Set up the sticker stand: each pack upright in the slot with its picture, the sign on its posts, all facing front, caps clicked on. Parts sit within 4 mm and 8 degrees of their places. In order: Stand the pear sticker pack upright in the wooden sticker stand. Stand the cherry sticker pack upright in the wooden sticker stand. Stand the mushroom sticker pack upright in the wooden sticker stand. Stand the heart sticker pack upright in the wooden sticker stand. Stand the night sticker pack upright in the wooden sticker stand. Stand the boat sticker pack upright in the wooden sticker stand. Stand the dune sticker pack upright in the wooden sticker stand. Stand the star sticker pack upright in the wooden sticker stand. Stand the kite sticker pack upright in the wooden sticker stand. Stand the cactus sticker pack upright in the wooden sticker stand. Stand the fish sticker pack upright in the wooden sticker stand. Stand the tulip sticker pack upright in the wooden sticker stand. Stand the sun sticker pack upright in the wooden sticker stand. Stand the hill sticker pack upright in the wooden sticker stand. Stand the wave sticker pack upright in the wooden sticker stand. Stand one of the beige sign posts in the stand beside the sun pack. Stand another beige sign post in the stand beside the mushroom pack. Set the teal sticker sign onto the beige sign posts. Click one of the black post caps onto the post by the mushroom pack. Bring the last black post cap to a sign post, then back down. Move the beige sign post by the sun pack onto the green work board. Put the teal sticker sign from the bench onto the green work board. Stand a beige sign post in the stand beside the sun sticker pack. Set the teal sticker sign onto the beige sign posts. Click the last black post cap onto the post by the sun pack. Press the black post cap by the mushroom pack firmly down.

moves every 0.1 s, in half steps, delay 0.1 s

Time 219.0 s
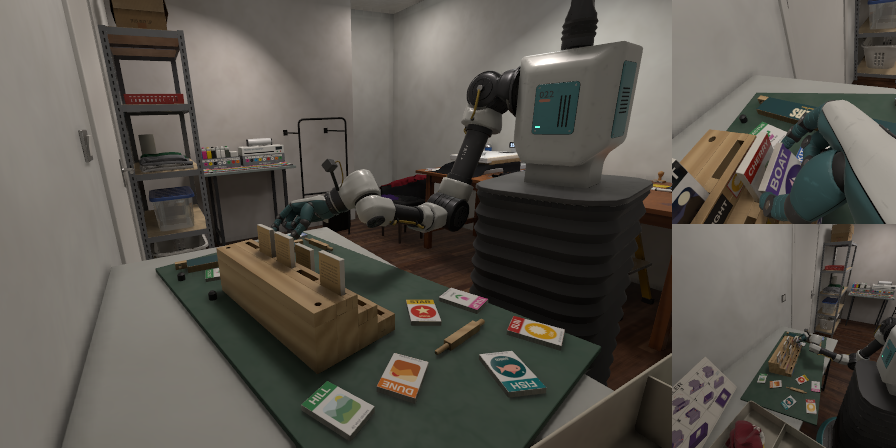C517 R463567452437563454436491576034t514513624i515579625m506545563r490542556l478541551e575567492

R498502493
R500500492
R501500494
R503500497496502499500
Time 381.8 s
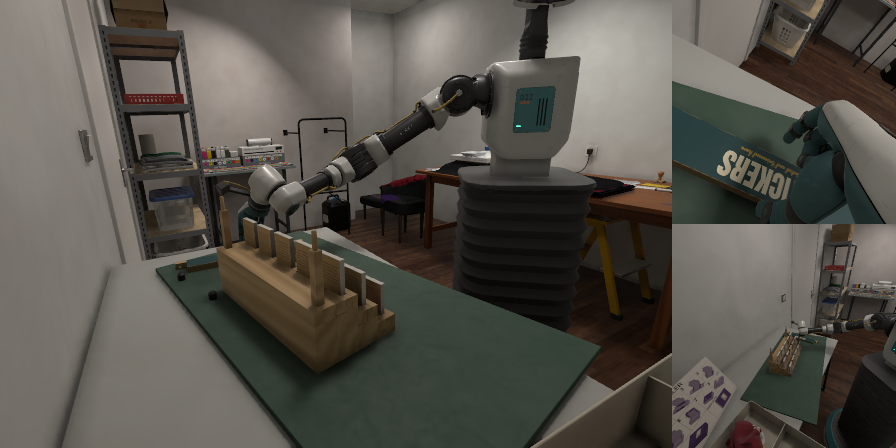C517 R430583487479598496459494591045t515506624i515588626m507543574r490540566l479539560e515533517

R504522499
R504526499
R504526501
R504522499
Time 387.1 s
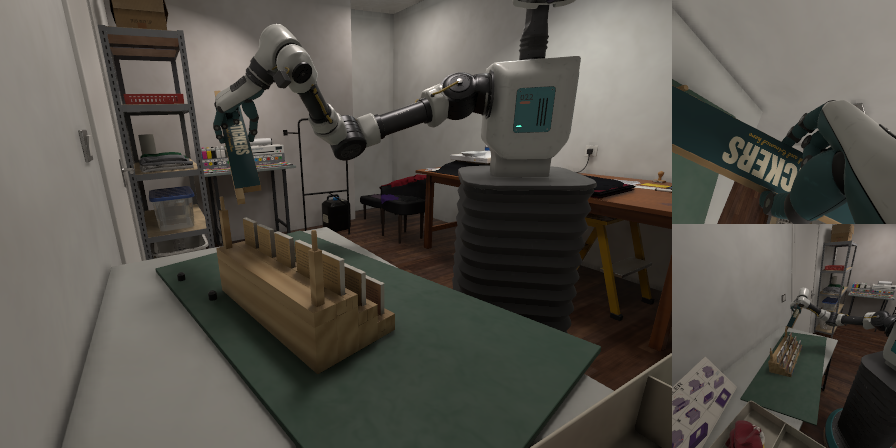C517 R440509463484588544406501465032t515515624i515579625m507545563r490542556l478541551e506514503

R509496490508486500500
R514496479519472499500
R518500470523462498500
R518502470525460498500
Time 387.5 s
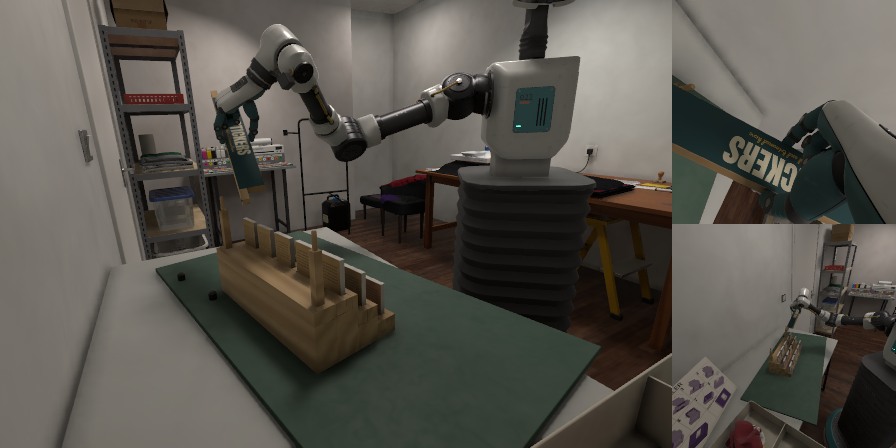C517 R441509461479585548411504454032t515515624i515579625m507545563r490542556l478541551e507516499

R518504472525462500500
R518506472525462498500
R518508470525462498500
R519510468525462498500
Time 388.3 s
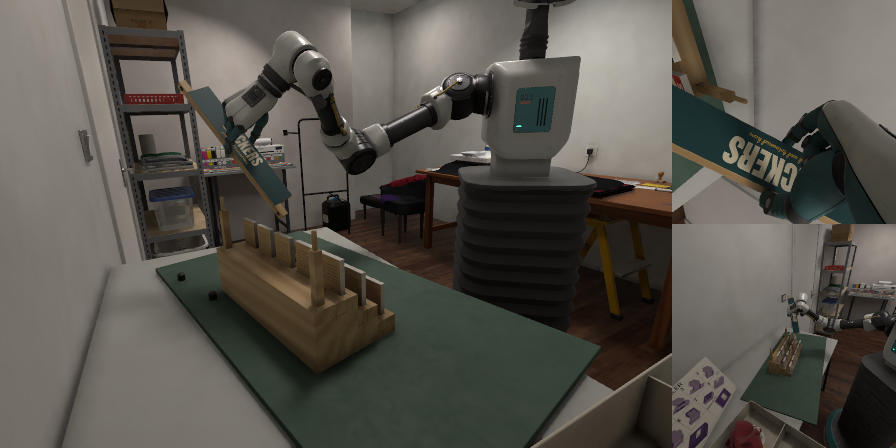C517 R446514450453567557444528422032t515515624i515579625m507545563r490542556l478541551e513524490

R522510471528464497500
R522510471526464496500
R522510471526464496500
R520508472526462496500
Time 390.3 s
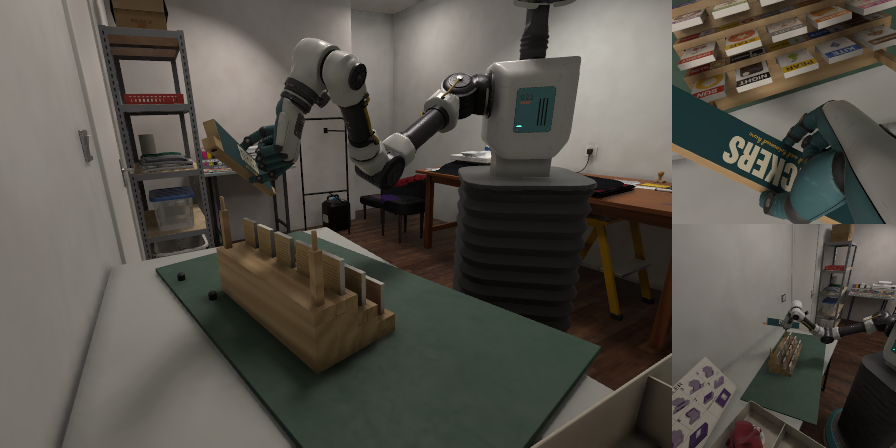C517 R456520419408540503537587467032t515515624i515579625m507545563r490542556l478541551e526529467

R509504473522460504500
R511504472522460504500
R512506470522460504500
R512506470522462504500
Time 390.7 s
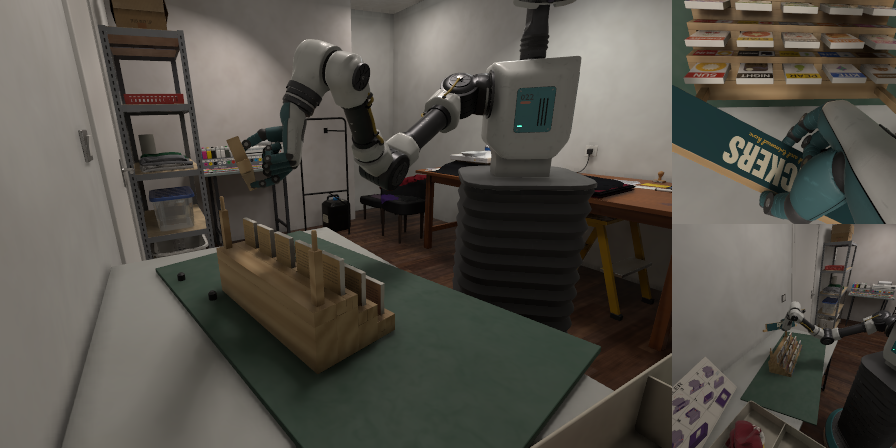C517 R458522412410539483541591494032t515515624i515579625m507545563r490542556l478541551e529530464

R512506470522462504500
R512510470522462504500
R511510474520466503500
R511512480515472504500
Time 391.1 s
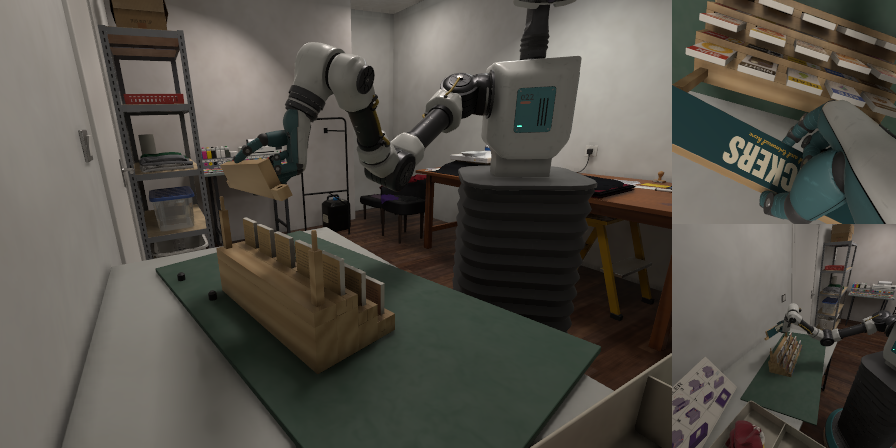C517 R460524406414541468538591515032t515515624i515579625m507545563r490542556l478541551e532529461

R509514488510480502500
R508518494506488501500
R505514497
R504508499
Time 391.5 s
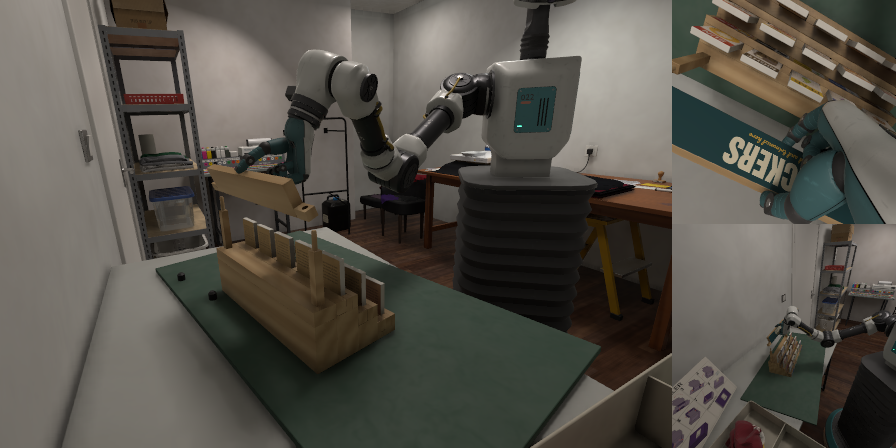C517 R461528403418542460534590525032t515515624i515579625m507545563r490542556l478541551e533531461

R504502501
hold
hold
R503494503
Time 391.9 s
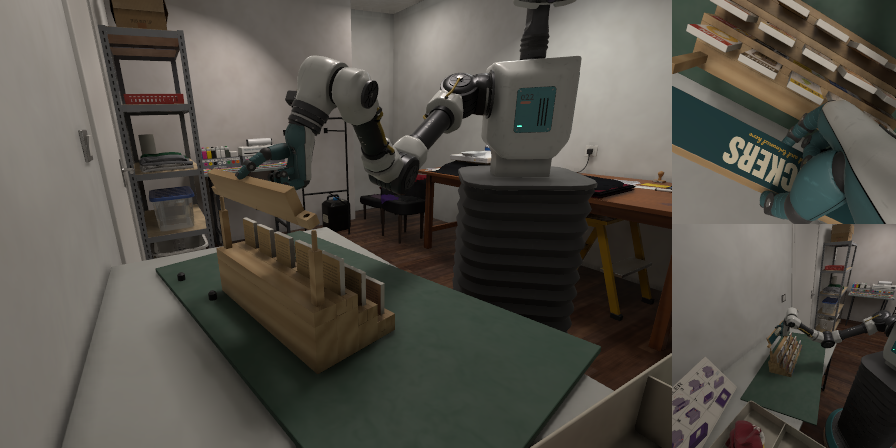C517 R461529403418542461534590525032t515515624i515579625m507545563r490542556l478541551e533532461

hold
hold
R501500502502500500500
R501506502502498499500
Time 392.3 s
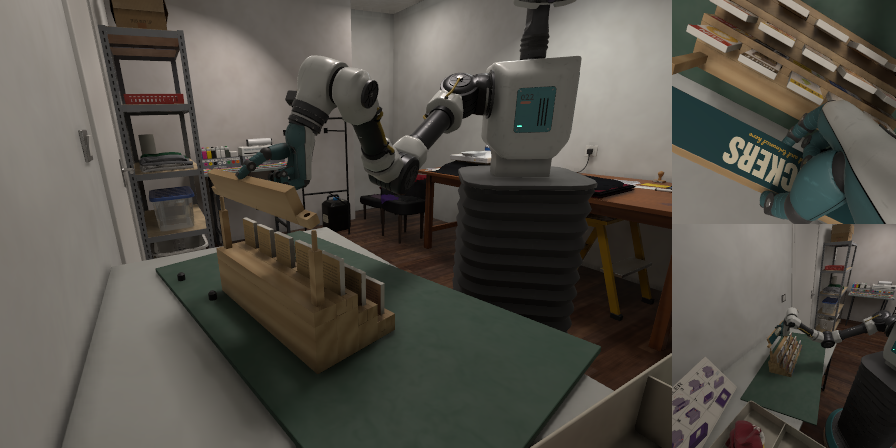C517 R461529403418542461534590525032t515515624i515579625m507545563r490542556l478541551e533532461

R503508503
R503506503
R505500503
R507498504
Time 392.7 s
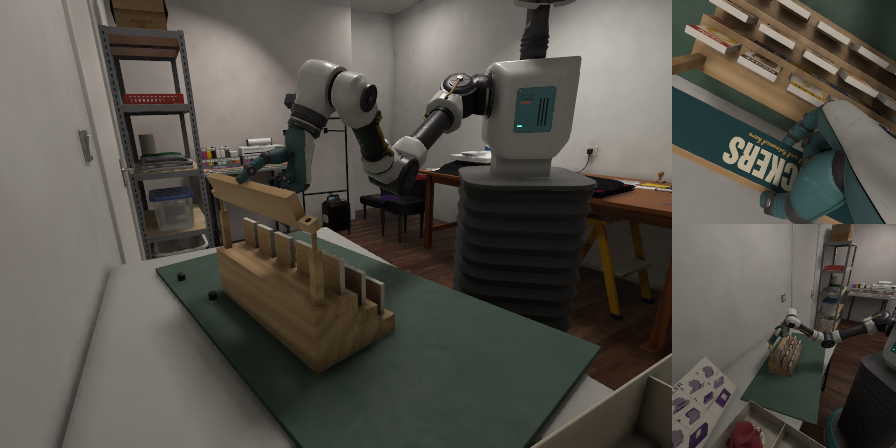C517 R461532403419543460535590527032t515515624i515579625m507545563r490542556l478541551e533532462

R509498506
R509498506500500502500
R509500506494500507500
R509502506488500515500
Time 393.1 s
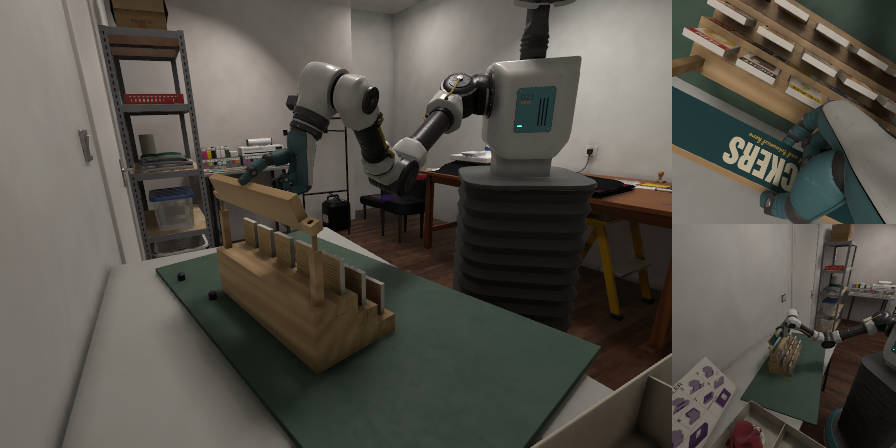C517 R462532404419542460534590527032t515515624i515579625m507545563r490542556l478541551e533534464

R508508508481500524500
R508508508478500529500
R510512509476500531500
R511514507476500531500
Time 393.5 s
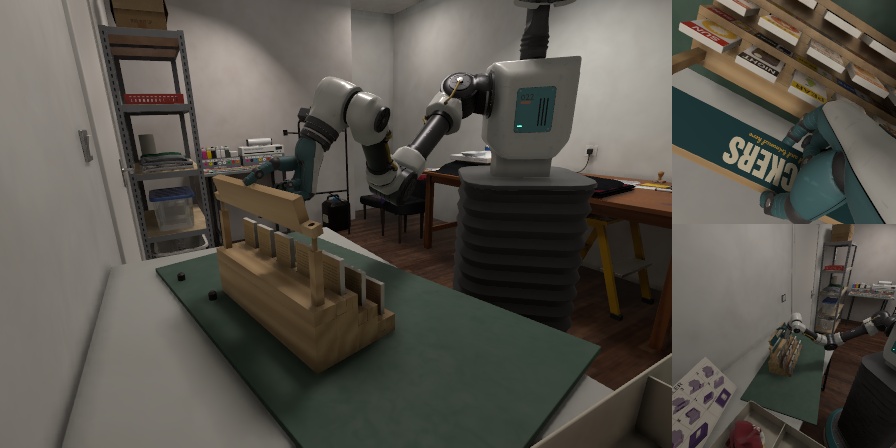C517 R463534405413524456520597515032t515515624i515579625m507545563r490542556l478541551e535544474

R509510504482500522500
Rt501522496i503477496
hold
hold
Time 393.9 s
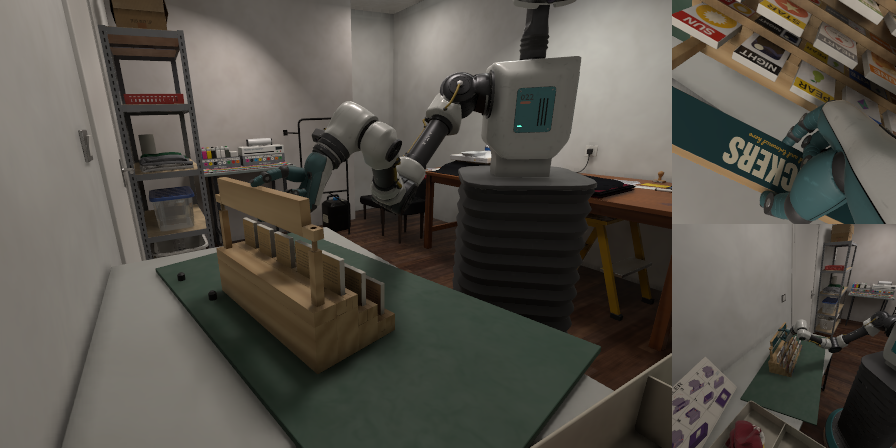C517 R463535405411509455507600505032t515515624i515579625m507545563r490542556l478541551e536549479

hold
R503504503498500500500t502524495i502476495
R503510503498500501500
R504516501495500503500
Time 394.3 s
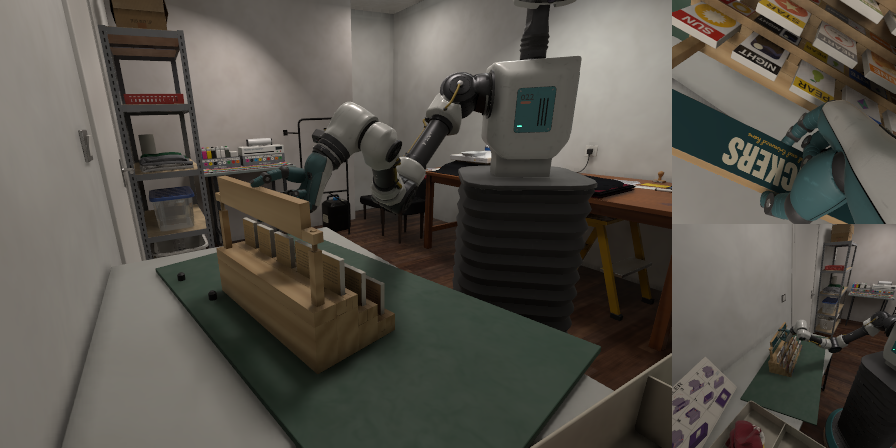C517 R463536405411509455508600504032t514515624i515579626m507545563r490542556l478541551e537549480

R504514501
R504512501498500501500
R504506501
hold
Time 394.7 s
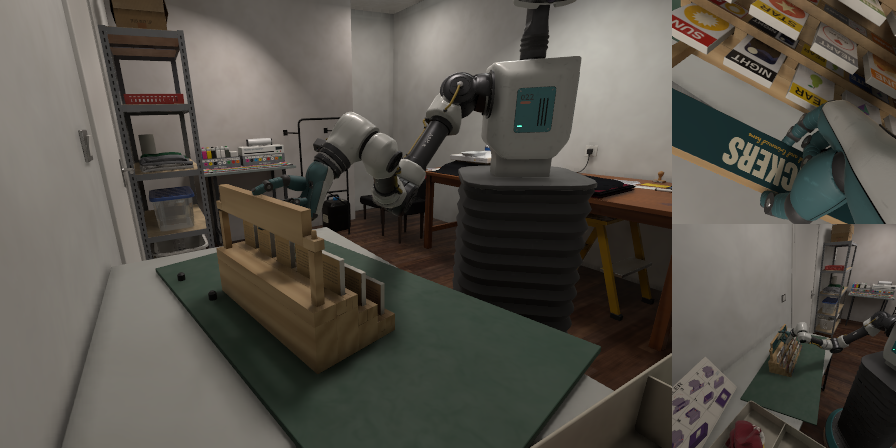C517 R464539405411507454506600502032t514515624i515579625m507545563r490542556l478541551e537551482

hold
hold
Rt501512499i501488499
R504496501500502500500t500501500i500500501
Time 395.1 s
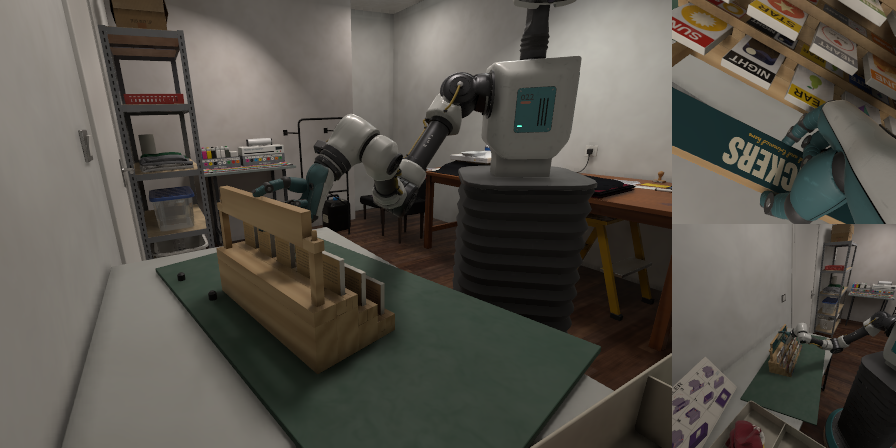C517 R464540405411507454506600502032t515515624i515579626m507545563r490542556l478541551e538551482

Rt500498500i500502500
R504496501500504500500t500496500i500504500
R509496504t500492499i500507499m500499503r500499502l500499501
R516492508t500493500m500500506r501497503l501497503
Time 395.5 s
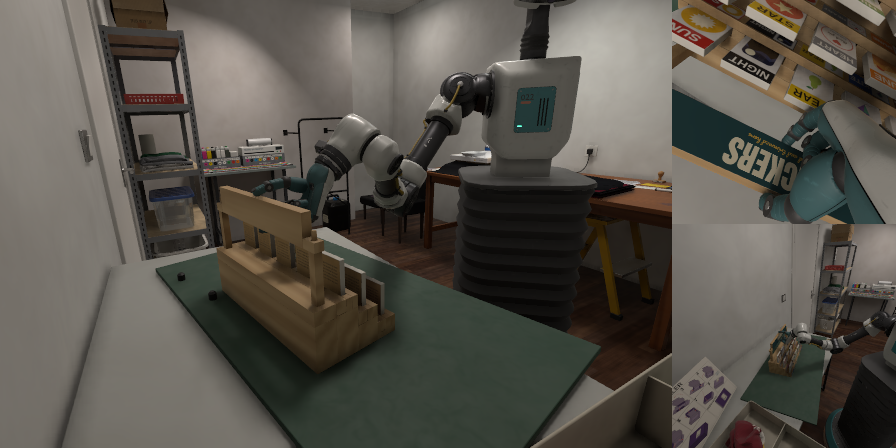C517 R464540406410507456507600502041t514509624i515586626m507544565r490542557l478541552e538551481

R526482513t500496500i500502500m500500506r500498506l501498505
R531466516m500500506r500499504l500499503
R529442514m500499505r500500503l500500502
R524414510m500499504r500500502l500501503
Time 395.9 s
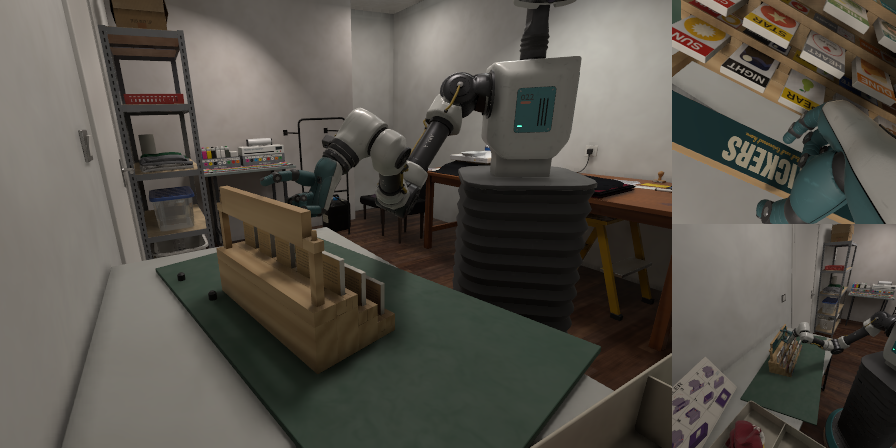C517 R469534408410507456507600502044t515506624i515587626m507544572r490540562l478539555e539552481

R515386504r500500502
R508370502r500500502l500500503
R504372501500498502500m500500501r500500502
R501390502r500500502
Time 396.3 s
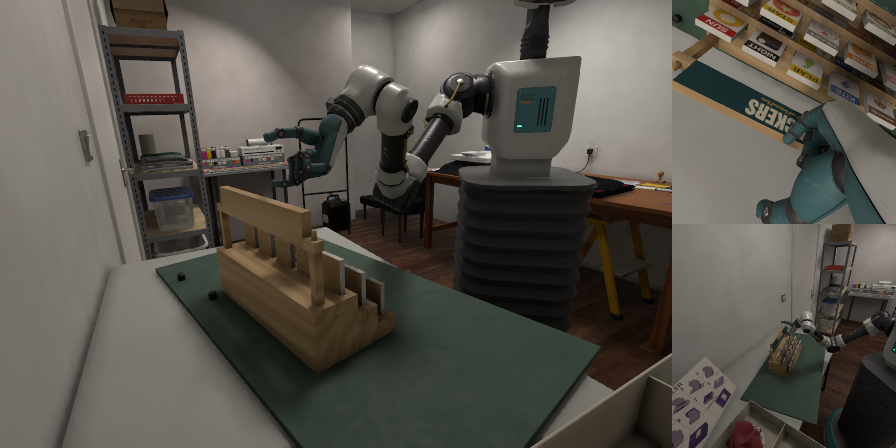C517 R470510408411506455506600502044t515506624i515586626m507543574r490540565l478539559e536542470

R501422504500498500500l501500501
R503448505500498500500
R503472503
hold
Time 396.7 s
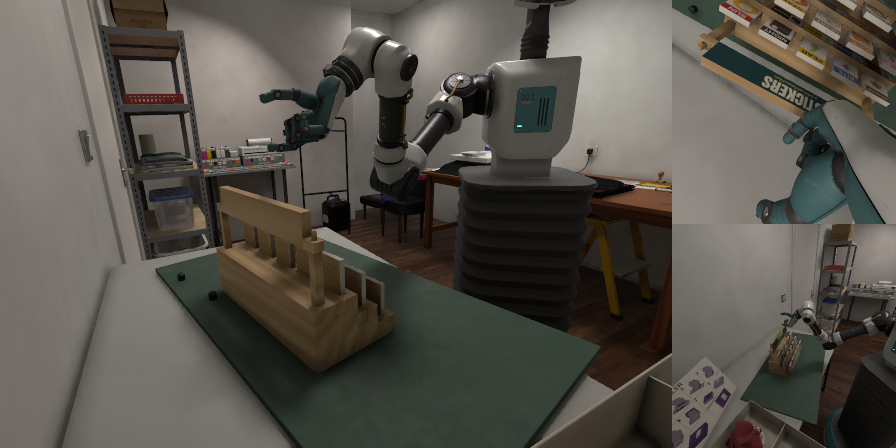C517 R470501409411507454506600502044t515506624i515586626m507543574r490540566l479539560e534536465

hold
hold
Ri500501500m500500501
Rt500496500i502506500m499501511
Rt500489500i505512500m498515534
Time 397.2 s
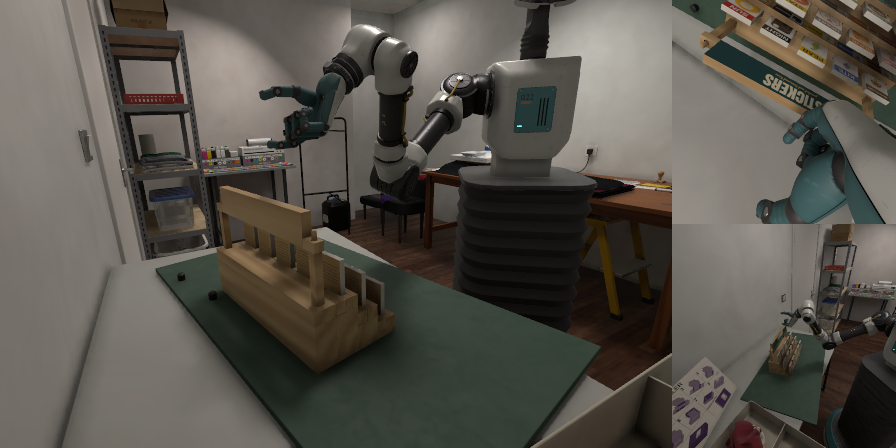C517 R470501409411506454506600502045t515506624i515588626m506543577r490540566l479539560e534536465

Rt501484499i506513499m499537546
Rt501486499i506513499m501557537
Ri504508499m502542518
Rt500497499m501527502
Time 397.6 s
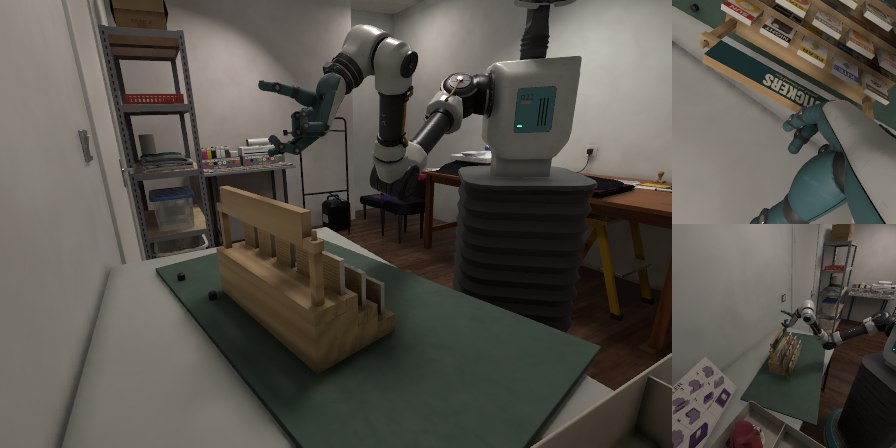C517 R470501409411506454506600502096t515489623i523606624m506597627r490540566l479539560e534536465

Rm500512499
hold
B500499501
B499493504
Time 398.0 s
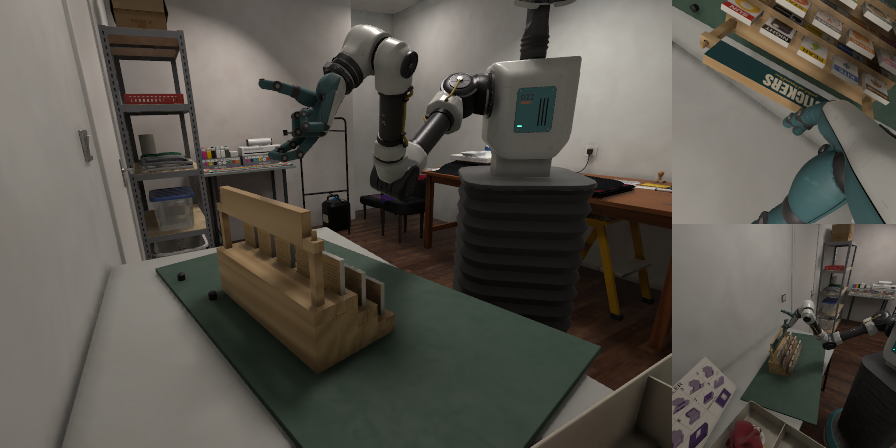C517 R470501409411506454506600502096t515488623i523606624m506606626r490540566l479539560e534536465

B498485508
B497476513
B497468517
B497462521
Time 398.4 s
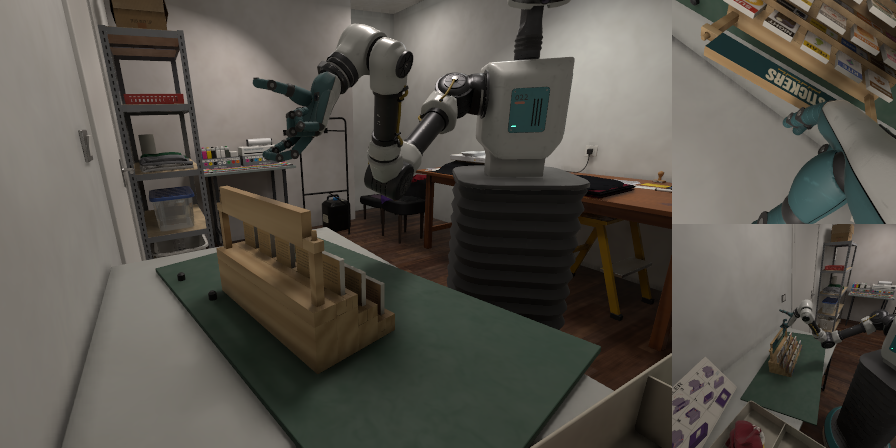C517 R466501407413506451506600503096t515488623i523606624m506607626r490540566l479539560e526536465

B496457524
B496454525
B495451526
B496452526
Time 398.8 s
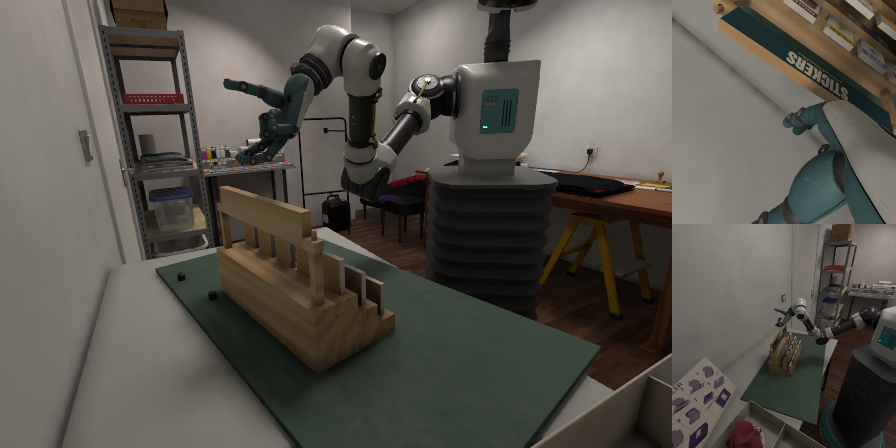C517 R453501401417507444506600503096t515488623i523606624m506607626r490540566l479539560e512536464

B496454526
B496456524
B496460522
B497467518
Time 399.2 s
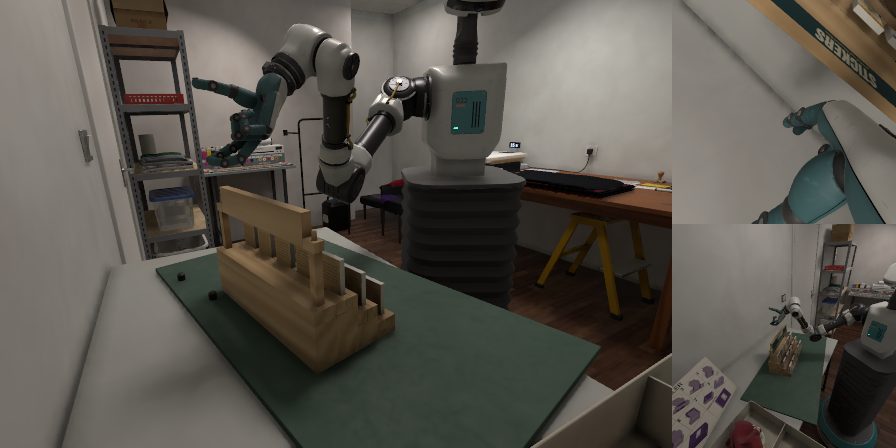C517 R445501396421507440506600503096t515488623i523606624m506607626r490540566l479539560e498536462

B497475514
B498483510
B499492505
hold
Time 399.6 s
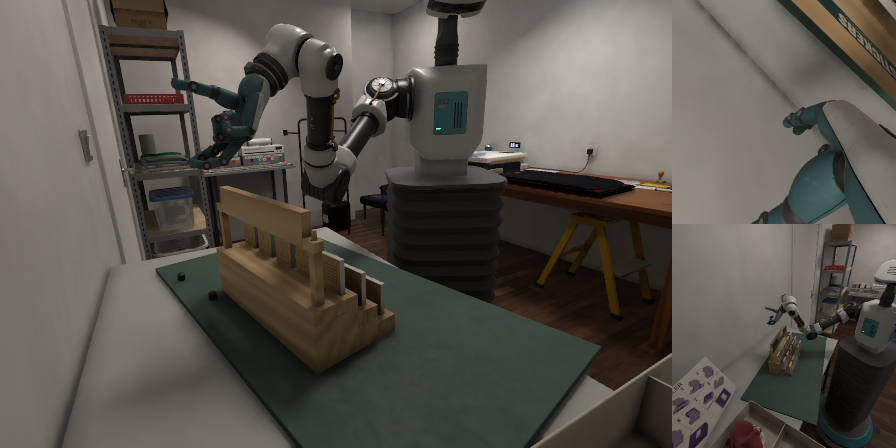C517 R441501393423507437506600504096t515488623i523606624m506607626r490540566l479539560e493536460

hold
hold
hold
hold
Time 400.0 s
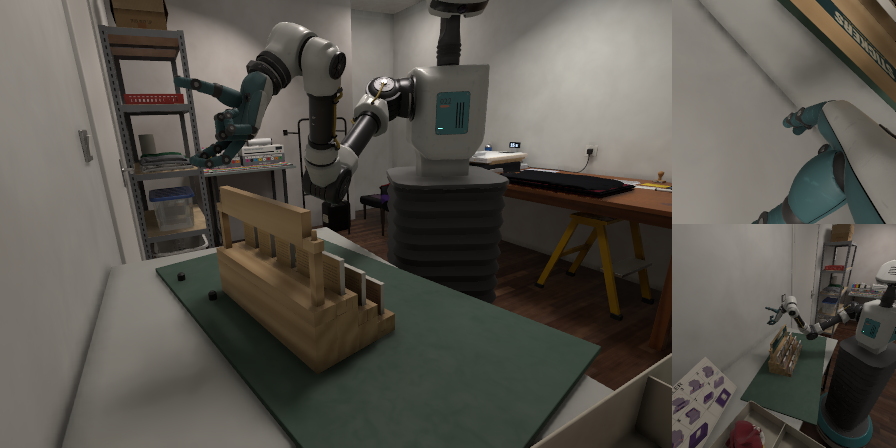C517 R442501393422506437505600503096t515488623i523606624m506607626r490540566l479539560e492536461

hold
hold
hold
hold
